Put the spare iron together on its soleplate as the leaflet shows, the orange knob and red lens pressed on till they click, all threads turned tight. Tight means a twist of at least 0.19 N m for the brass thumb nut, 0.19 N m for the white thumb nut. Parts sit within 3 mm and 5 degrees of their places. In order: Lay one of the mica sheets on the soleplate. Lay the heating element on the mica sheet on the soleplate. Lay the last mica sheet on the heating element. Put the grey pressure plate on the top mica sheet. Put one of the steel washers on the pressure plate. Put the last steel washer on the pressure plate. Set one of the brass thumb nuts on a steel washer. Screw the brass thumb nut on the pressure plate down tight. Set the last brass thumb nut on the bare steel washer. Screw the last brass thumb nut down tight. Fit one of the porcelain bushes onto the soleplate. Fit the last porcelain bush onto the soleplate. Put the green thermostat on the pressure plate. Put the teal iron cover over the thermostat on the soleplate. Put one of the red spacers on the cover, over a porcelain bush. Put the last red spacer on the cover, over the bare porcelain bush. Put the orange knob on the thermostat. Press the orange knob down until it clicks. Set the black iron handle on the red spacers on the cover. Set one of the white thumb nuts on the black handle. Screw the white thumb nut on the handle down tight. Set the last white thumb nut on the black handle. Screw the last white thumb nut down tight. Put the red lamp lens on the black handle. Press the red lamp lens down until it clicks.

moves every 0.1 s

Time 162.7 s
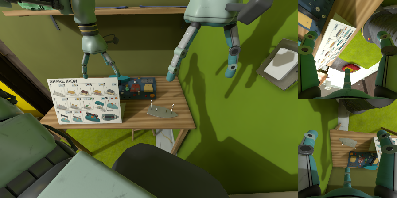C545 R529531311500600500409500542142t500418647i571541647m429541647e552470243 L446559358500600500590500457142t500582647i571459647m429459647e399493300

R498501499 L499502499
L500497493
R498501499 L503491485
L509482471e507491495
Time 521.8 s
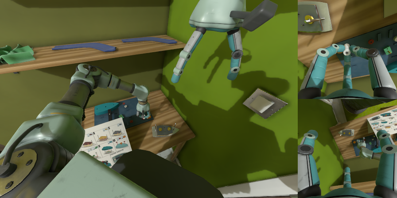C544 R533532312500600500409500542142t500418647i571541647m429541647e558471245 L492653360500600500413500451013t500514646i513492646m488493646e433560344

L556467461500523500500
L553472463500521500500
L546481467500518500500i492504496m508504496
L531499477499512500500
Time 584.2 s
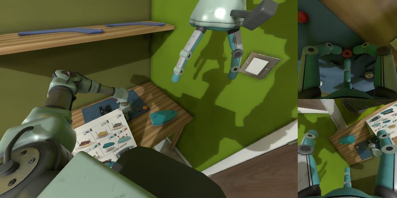C544 R533532312500600500409500542142t500418647i571541647m429541647e558471246 L457664368500600500524500403029t500522632i519489632m481489632e412563336

Lt500496500i496502500m504502500
Li496502500m504502500
Lt500497500i496502500m504502500
Lt500497500i500500501m500500501
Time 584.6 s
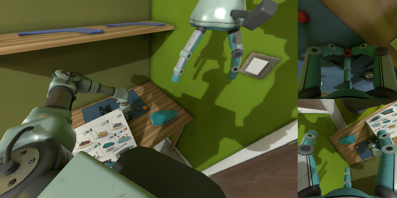C544 R533532312500600500409500542142t500418647i571541647m429541647e558471246 L457664368500600500524501403020t500519633i515491633m484491633e412563336

Lt500500499i498501498m502501498
Lt500498498i496503497m505503497
hold
Lt500497499i495503498
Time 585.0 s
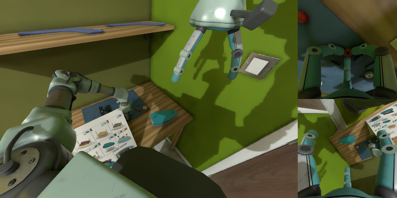C544 R533532312500600500409500542142t500418647i571541647m429541647e558471246 L457664368500600500524501403020t500519632i515491632m485491632e412563336

L501500499
L501499499t500496498i494503497
L501498499m505503497
L500496499
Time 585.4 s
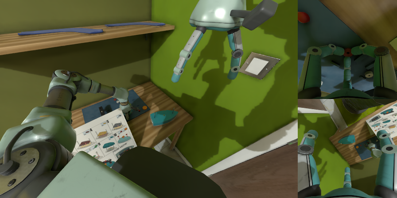C544 R533532312500600500409500542142t500418647i571541647m429541647e558471246 L457664368500600500524500403019t500519632i514491632m485491632e412563336

L500493499
L500489498
L501485498
L501481498
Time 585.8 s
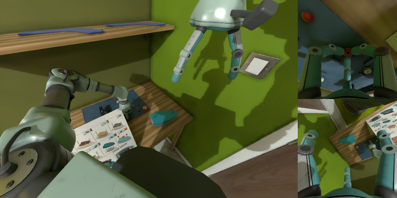C544 R533532312500600500409500542142t500418647i571541647m429541647e558471246 L457660368500600501524501403019t500519632i514491632m485491632e410561335

L501479499
L500480499
L500486499
hold
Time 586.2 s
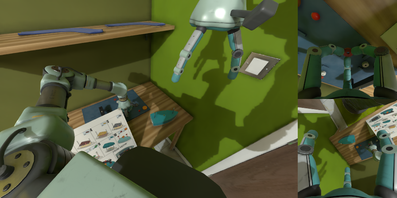C544 R533532312500600500409500542142t500418647i571541647m429541647e558471246 L457654368500600501524501403019t500519632i514491632m485491632e408558335

hold
hold
L508495498500502500500
L518489496500504500500
L533480493500506500500i496504497m505504497
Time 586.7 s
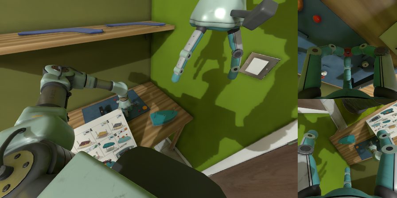C544 R533532312500600500409500542142t500418647i571541647m429541647e558471246 L459652368500600500522500402019t500519632i514491632m485491632e409557335

L543473491500508500500
L552467489500510500500
L556464489500510500500
L558463488500511500500
